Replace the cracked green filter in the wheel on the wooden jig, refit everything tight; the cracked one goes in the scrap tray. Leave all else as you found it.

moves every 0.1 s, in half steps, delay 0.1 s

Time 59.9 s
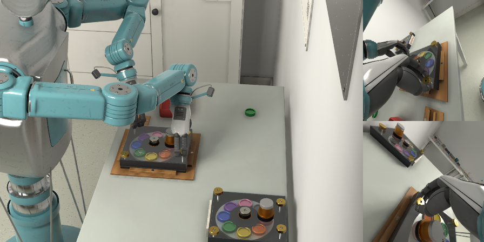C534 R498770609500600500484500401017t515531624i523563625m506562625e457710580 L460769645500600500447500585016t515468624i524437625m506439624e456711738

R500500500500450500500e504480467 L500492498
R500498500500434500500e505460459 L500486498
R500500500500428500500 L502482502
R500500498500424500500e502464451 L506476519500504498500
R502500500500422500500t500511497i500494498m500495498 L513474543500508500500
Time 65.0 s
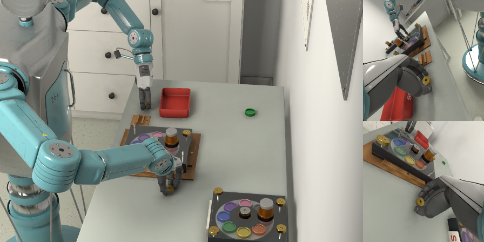C534 R488781580500600500547500588029t515525624i524570625m506569625e428708514 L465781691500600501478500598029t515474624i524430625m506431624e421704765

R500494500i499500500 L500494500
R500484500 L500484500t500501501m501499500
R497468504500502500500 L503470494500502500500t500500501i500503500m501500500
R487454512500506500500 L512460482500504500500
R469444526500512500500e489462489 L523452461500510500500
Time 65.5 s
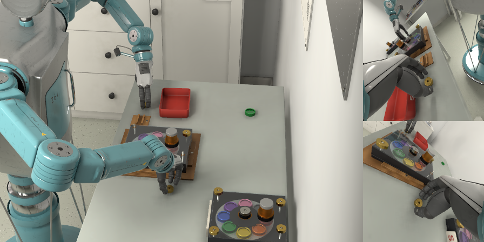C534 R488778580500600500547500588032t515524624i524571625m507571625e428707514 L465778691500600501479500598034t515477624i524427626m507429625e420703765

R447438545500518500500 L540448436500514500500
R427442560500522500500 L550450419500516500500e595488454
R416454571500524502500 L557458408500518500500e603488441
R411472576500524502500 L560468404500518500500e602488431
R409488578500522500500 L562476401498518500500
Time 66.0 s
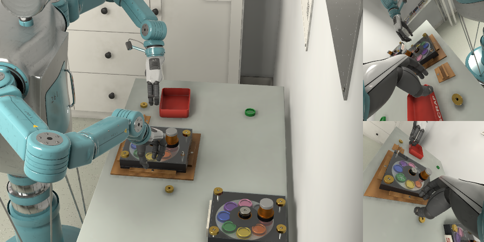C534 R473763592500600499560500580032t515524624i524571625m507571625e425698511 L476765674500600501491499600032t515477625i524430626m507430625e439701756

R422504568502520500500 L562484401500516498500
R442514552502518500500 L562488399500516498500
R464518531502512502500 L562496399500518500500
R484512514 L562504401498518500500e561512392
L554512415498516498500
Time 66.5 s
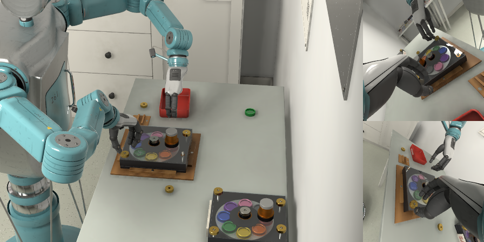C534 R456764607501600500573500569032t515524624i524571625m507571625e433705518 L492761648500600501507499600032t515477625i524430626m507430625e462701732

L540518434500512498500
L523520461500506498500
L512510482
L504502498500500498500
hold
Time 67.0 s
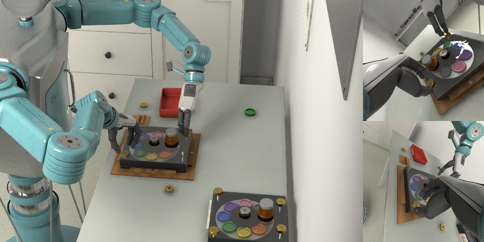C534 R455765608500600500573500569032t515524624i524571625m507571625e433705518 L501765633500600500516500599032t515477625i524430626m507430625e469705714

hold
hold
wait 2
R500506500i500501500 L500508500t500497499i500502499m500501499
R498514500t500504500i500499500m500498500 L500514500t500493498i500504499m500503499
R498520500t500501500m500499500 L500520500t500498500i500502500m500501500
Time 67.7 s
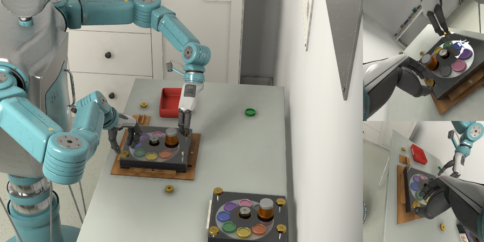C534 R455765608500600500573500569032t515524624i524571625m507571625e433706518 L501765633501600500516500599031t515476624i524430625m507430625e469705715

R500520500t500502500i500499500 L500520500t500495499i500503500m500502500
R500518500t500507499i500497500m500496499 L500518500t501491498i499505499m499505499
R502512500t500499500i500501500m500500501 L500512500t500503500i500499500m500500501
R500506500t500504500i500498500m500498500 L500508500
R500504498t500497501i500500501m500501501 Lt499506502
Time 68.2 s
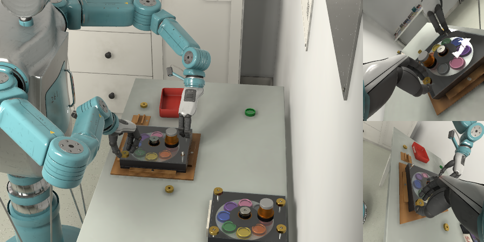C534 R455770608500600500573500569027t515527624i524569625m507568625e433709518 L501769634501600500516500599023t515472623i524434625m506433625e469708714

Ri500499500 Lt500503501m500499500
Lt500500501
Lt500499500
Rt500505500i500496500m500494500 Lt500493500i500504500m500506500
R500500500500498500500 L500500500500498500500
Rt500505500i500496501m500494500 Lt500494500i500504500m500506500
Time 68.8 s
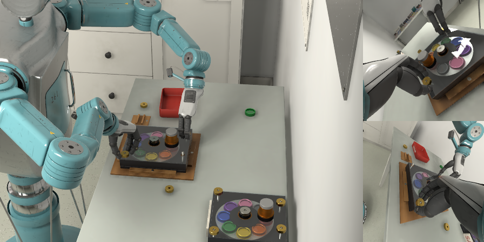C534 R455770607500600500573500569023t515528625i524566625m507565626e432709518 L501770633500600500516500599023t515472625i524434625m507435626e469708714

Rt500500499i500496500m500496500 Lt500500499i500504500
Rt500505499i500499500m500497499 L500500500500482500500t501494498i500501499m500503498
Rt501515496i499495498m499493497 L502500500500450500500t502484495i499505498m499507497e497468523
Rt502524492i499491496m499489494 L500498500500430500500t503475491i498509497m499510495
Rt503526490i499490496m499488494 L500498500498428500500t503474491i498511497m499512495
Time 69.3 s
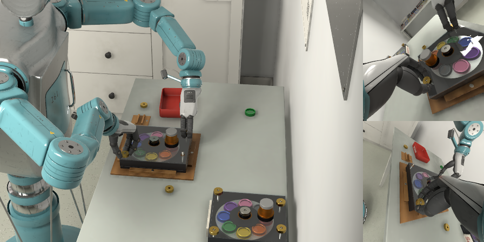C534 R455770607500600500572500569017t515530624i523562625m506562626e432709518 L502770634500600501493499600016t515469624i524437625m506438625e468705717

Rt503526490i499489496m500487494 L498498498498432500500e497468510
R502498502m500488495 L498498498500432500500
Rt503525491 L500498498500428500500t503476491m500510495
R500498502 L500498498500422500500t503478492m500510496
Rt503524491i498491497m499489495 L502498498498416500500t503479492i499509497m500509496
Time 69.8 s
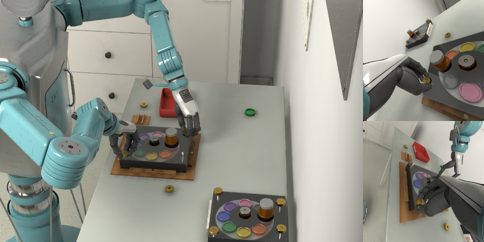C534 R455770607500600500572500569015t515531624i524561624m507561625e432709518 L501770634500600501441499581015t515468624i524437625m506439625e468698719

Rt503523492 L501498496500404500500t503480493
Rt502522493i498492498m499490496 L501498496500392500500m499508496e517524429
Rt502521493 L502498498500384498500t503481493i498508497
Rt502520493m499491496 L502498500500382498500t503481494e514522401
Rt502519493i498492497 L502498500502388500500m500507497
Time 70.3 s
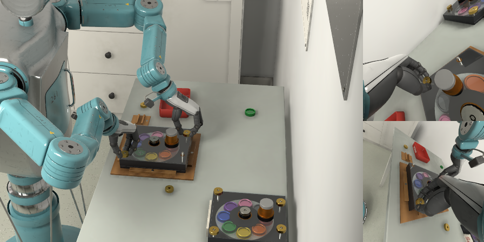C534 R455770607500600500572500569016t515531624i524562625m506561625e432709518 L501770633499600500400499506015t514469624i524438625m506439625e471705707

Rt502518494m500491496 L502498500502398500500t503479493m500508497
Rt502517494 L502498500502408500500t503482494i499506498m500506497e496514420
Rt502519494 L500498502502414502500t503485496i500505499m500505498e494486424
Rt502520493 L502498502502418502500t503487496i500504499m500504498e493476428
Rt502521493m499490496 L502498502502422500500t503488497i500504499e490482437
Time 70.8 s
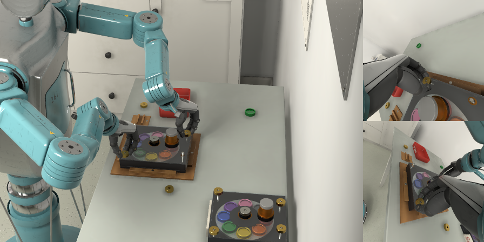C534 R455770607500600500572500569016t516531624i523562625m506561625e432709518 L501770633499600499437499422016t514469624i524438625m506439625e471708685

L502498502502424500500t503489497i499503499m501503499
Ri499491497 L502498502500426502500t503490498
L500500502500444502500t502495499i500501500m500502499
Lt501500500i501500500m499501500
R500498500500482500500 L500498502500512502500t500501500i500499500m499500500
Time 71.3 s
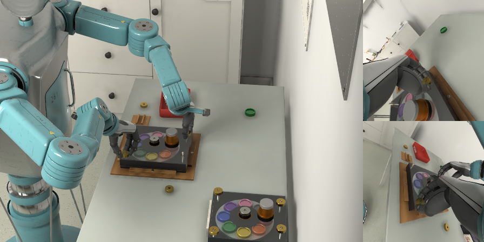C534 R455770607500600500572500569016t515531624i524562625m506561625e432709518 L501770633500600500489500401018t513470625i524437625m506437625e468709672

R500500500500456500500e497462492 L500498502500544502500t501501500i500498500m500499500
R500500500500436500500 L498498502500562502500t501501500i500497500m500498499e515466536
R500498500500428500500t500519493 L496498501502570502500t501502499i500496500m500497499
R500498500500428500500t499517494i498492497m501492496e518444516 L498498500502572502500t500503500i500498500m500497500
R500498500500432500500t499519494i498491498m501491496 L498502500500570502500t500503500m500497500
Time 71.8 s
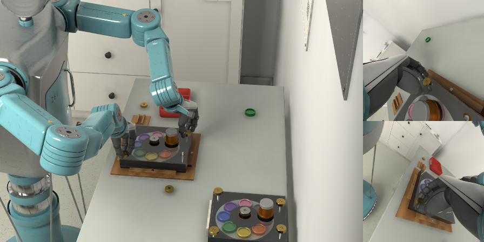C534 R455770607500600500533500594015t517532624i524562625m505561625e433699517 L501769633500600500446500416024t514473624i524434625m506435625e471704678

R502500500500432500500t498519493i498491497e516502514 L500500502498568500500t501502500i500499500
R500500500500424500500 L500500500500574500500t501500500
R500498500500414500500m499491496 L500500500500584500500t501500500m501499500
R500500500500400500500t498518494 L500502500500596502500
R498500502500390500500 L500500502500606502500t501500500i500499500e493478592
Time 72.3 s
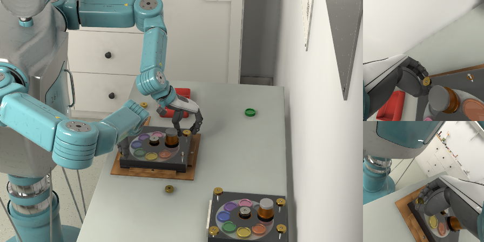C534 R455770607500600500466500594015t517532624i524563625m506561625e438699523 L501770633500600501404500470028t514475624i524432625m506432625e472699693

R498498500500382500500 L500500500500614500500
R498498500500384500500t498519493i499490497m500490495e556510590 L500498500498614500500e484478585
R498498500498394500500 L500500502498604502500
R498498500498406500500t498518494i499492498m500491496 L500500502500592502500
R498498500498422500500t498515495i498494498m500492497e526496565 L502500500500576500500e494468513
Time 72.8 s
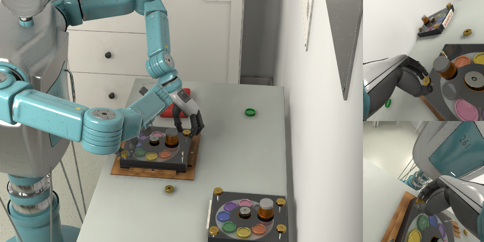C534 R455770607500600501403500524015t516532624i524562625m506561625e451704542 L501770634500600501422499562028t515475624i524432625m507432625e469693714

R498500500498434500500t497512496i499495498m500494497 L502498500498564500500
R498500500498440498500t497509497i499496499m500495498 L502498500498558500500
R498498500500444498500t497508497 L504498499500554500500e501520506
R500498498500446500500t497509497e510490535 L502498498500552500500e500562518
R500500498498440500500t498511497 L498502500500558500500t500497500i500503500m500502500e498588518
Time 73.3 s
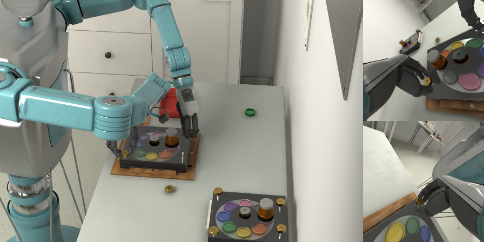C534 R455770608500600501405500468017t515530624i524563625m506561625e456703555 L502769633500600501466499594028t515475624i524432625m507432625e469689715

R500500500498430498500t499512497i499495499m500494498 L498504502500572500500t500494499i500501500e500588498
R498500500500428498500t500509498i499497499m500496498 L500504502500574500500t500497500i500501500
R498500500500454500500t500502500i500499500m500499500 L498502498498548500500t500496500i500504500m500504500
R500500500500492500500t500499500i500501500m500501500 L500500498498508498500m500504500
R500498500500538500500t499499500i500501500m500502500 L500500500502464498500t500501500i500504500m500504500
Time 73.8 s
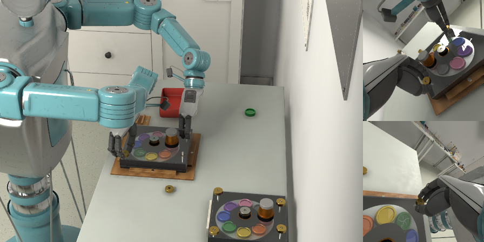C534 R455770608499600500432500427018t515530624i524563625m506562626e457701563 L501770633500600500515500599021t515471624i524435625m507435625e469707714

R500498498500568500500t499498500i500502500m500502500e494506467 L502500500502432500500t501495499i500501500m500501500e497448525
R500498498500574500500t500498500i500503500m500502500 L500500500500426500500t502485495i499504498m499505497
R500498498500568500500t500497500m500503500 L498498502498432500500t502477492i498508497m499509496
R500500500500564500500 L498498500498436500500i498509497e498478502
R500500500500566500500t501499500i500501500m500503500 L500498498500434500500t502480493i498511497m500509496
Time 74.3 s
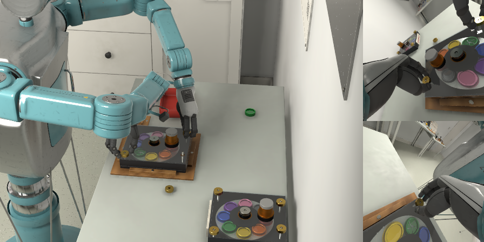C534 R455769607500600500405500469024t514527624i524566625m506565626e456703556 L501770634500600501466499594016t515467623i524436625m506437624e468696718

R500500500500570500500i500501500e484502450 L502498498500428500500t503479492i498512496m500511495
R500500498500576500500t501500500i500501500 L502498498500420500500m500511496
R500500498500586500500i500501500 L502498498498412498500t503480493m500510496
R500500500500600500500e460496422 L502498498500398498500t503481494i498510497m500509497
R500502500500610500500 L504496498500388498500t503482494i498509497m500508497
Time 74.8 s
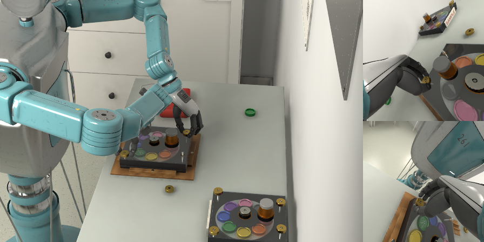C534 R455770607500600500410500543027t515526624i524568625m506568626e451704541 L501770634500600501411499545015t514468624i524437625m506438624e469700715

R500500498502614500500e443484416 L504498499500384500500t503483494i499508497m499507497e514520407
R500500498502612500500 L502498500500386500500t503484495i499507498m499506497
R500500500502600500500 L502498500500398498500t503486496i499506499m500505498
R500500500500588500500e467464466 L502498502502410498500t503487496i499505499e498520424
R500498502500578500500 L502498502502420500500m500504498
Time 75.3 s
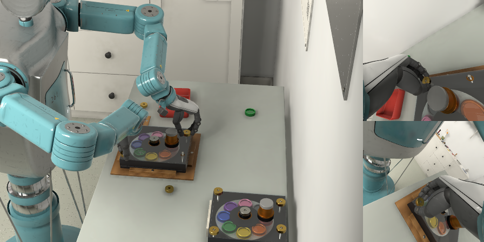C534 R455770607501600500476501597027t515526624i524568625m506568626e438700522 L501770633500600500409500459015t514468624i524438625m506438624e472707694

R498498502502572502500e475510477 L502498502500426502500t503488497e494502438
R496500502502570502500e468556474 L502498502500428500500t503489497i499504499m500503499e494488440
R500502498500574500500t500501500i500499500m500499500 L502498502502426500500t503490497e491480443
R504502499500576498500t500503500m500498500 L502498502500426500500
R504502501500574498500t501508498i499496499m500496498 L502500502500428500500
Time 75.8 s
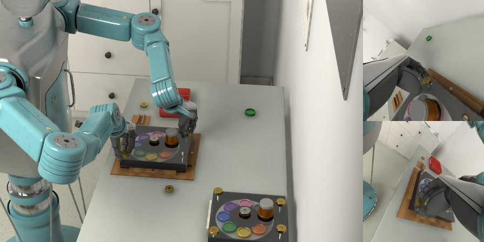C534 R455770607500600499548501588027t515526624i524568625m506568626e431704516 L501770633500600500461500408016t514469624i524438625m506438625e470707678

R502500502502554498500t500505500i500495500m500495500 L500500502500446500500t501495499i499502499m500502499
Lt500499500i500499500m500499500
Rt500499500i500501500m500501500 Lt500501500i500499500
Rt501509497i499497499m500497498 Lt500501500i500498500m500498500
Rt502518494i499493498m500493497 Lt501502500i500498500m500497500
